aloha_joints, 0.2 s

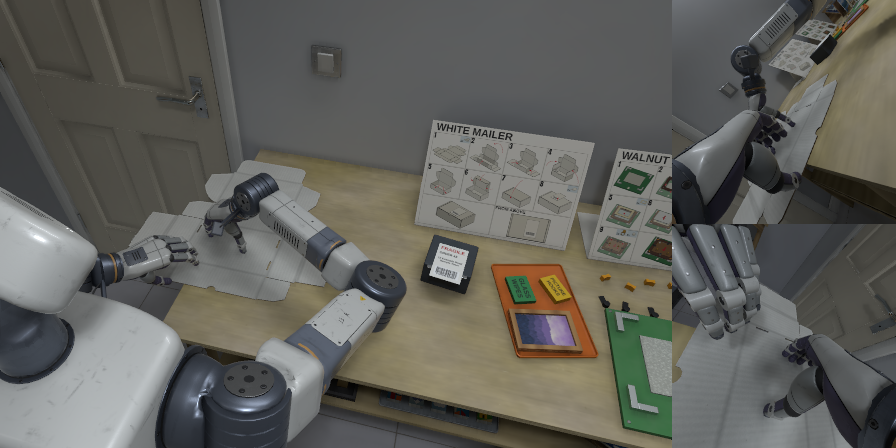R joints 65 21 -73 86 72 -59 -10, 561 48 16, 2 1 -100, 34 94 1, 79, tips 15 0 125, 21 95 125, 4 93 125, -12 95 121, -28 96 107. L joints 29 62 -61 138 3 -37 43, 432 101 41, 48 -22 -85, -56 67 -49, 60, tips 15 -10 124, 21 -84 125, 4 -85 125, -13 -85 122, -28 -87 109. Torso joints 539. Base. Camera -140 -375 894, 67 15 -72, 24 -97 2
[0.499, 1.087, -1.072, 2.413, 0.048, -0.646, 0.757, 0.62, 0.015, -0.010, 0.124, 0.021, -0.084, 0.125, 0.004, -0.085, 0.125, -0.013, -0.085, 0.122, -0.028, -0.087, 0.109, 1.134, 0.358, -1.272, 1.509, 1.251, -1.022, -0.178, 0.82, 0.015, 0.000, 0.125, 0.021, 0.095, 0.125, 0.004, 0.093, 0.125, -0.012, 0.095, 0.121, -0.028, 0.096, 0.107, 0.539, 0.000, 0.000, 0.000]

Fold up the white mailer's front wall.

[0.496, 1.084, -1.073, 2.404, 0.046, -0.640, 0.757, 0.62, 0.015, -0.010, 0.124, 0.021, -0.084, 0.125, 0.004, -0.085, 0.125, -0.013, -0.085, 0.122, -0.028, -0.088, 0.109, 1.126, 0.355, -1.278, 1.493, 1.252, -1.021, -0.188, 0.85, 0.015, -0.001, 0.125, 0.021, 0.095, 0.126, 0.004, 0.097, 0.126, -0.012, 0.095, 0.121, -0.028, 0.096, 0.107, 0.538, 0.000, 0.000, 0.000]
